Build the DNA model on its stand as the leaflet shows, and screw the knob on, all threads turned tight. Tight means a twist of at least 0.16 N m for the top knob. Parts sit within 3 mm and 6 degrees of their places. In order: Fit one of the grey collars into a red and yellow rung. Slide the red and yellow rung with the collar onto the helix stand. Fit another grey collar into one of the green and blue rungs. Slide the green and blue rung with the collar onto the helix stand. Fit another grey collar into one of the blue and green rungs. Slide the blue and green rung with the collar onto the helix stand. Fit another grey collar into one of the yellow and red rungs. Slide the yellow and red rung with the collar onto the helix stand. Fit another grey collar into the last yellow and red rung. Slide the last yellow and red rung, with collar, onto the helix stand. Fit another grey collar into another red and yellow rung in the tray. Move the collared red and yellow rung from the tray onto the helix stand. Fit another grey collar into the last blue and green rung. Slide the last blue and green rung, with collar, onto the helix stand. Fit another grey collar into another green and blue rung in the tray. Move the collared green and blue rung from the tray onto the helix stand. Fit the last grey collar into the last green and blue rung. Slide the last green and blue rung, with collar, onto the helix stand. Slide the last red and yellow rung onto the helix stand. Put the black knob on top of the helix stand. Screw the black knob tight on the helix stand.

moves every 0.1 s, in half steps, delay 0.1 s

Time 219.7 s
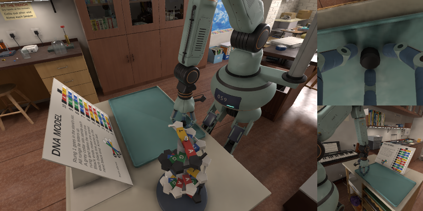C536 R523626384500600500477500403039t500472647i524514647m476514646e546479397

Rt500505500i496498500m504498500
hold
Rt500505500i496498500m504498500
Rt500505500i496497500m504498500
Rt500505500i496497500m504498500
Rt500505500i496497500m504497500
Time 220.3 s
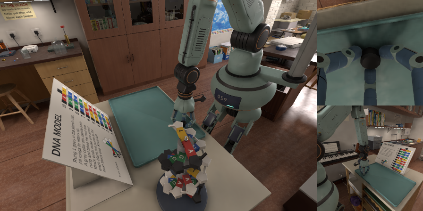C536 R523626384500600500477500403027t500479647i519511647m481511647e546479397

Rt500501500i499500500m504497500
Rt500504498i495497498m504497498
Rt500507496i490495495m508495495
Rt500509496i488493494m510494494
Rt500507497i491495496m508496496
R500494500i492495496
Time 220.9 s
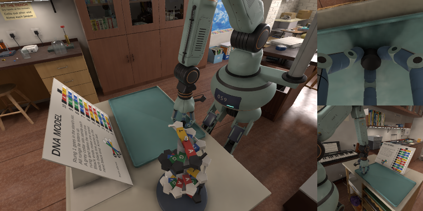C536 R523626384500600500477500403022t500482646i517510646m483510646e546479397

R500486500
R499474494500494500500
R498460486500484500500
R497444471502472500500i491494496m509495496
R493430458502460500500t500507497
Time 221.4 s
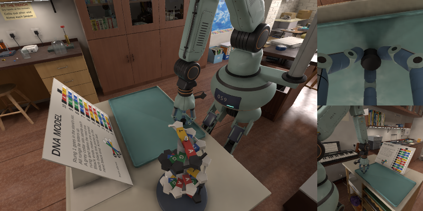C536 R523620382500600499483499401022t500482646i517510646m483510646e550475399

R491422444500446498500
R491414434500434498500t500508496i489494494m510494495
R490414427500430500500t500509496i488493494m511494495
R489414425500428500500
R489412425500426500500
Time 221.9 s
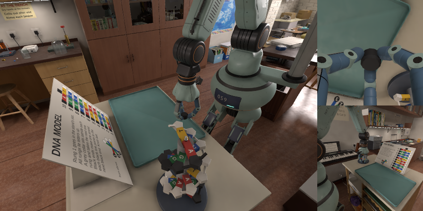C536 R521601368500600500529500404022t500482646i517510646m483510646e562467402

R489412425500426500500
R489410423500426498500
R489412423500426498500
R489414423500426500500
R489416423500426500500
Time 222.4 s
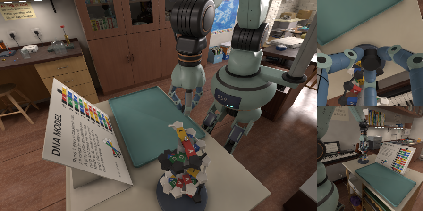C536 R518573345500600501588500453022t500482646i517510646m483510646e567465401

R487424421498422500500
R486436418498420500500
R484452414500416500500
R487470412500416500500
R489486423500428500500
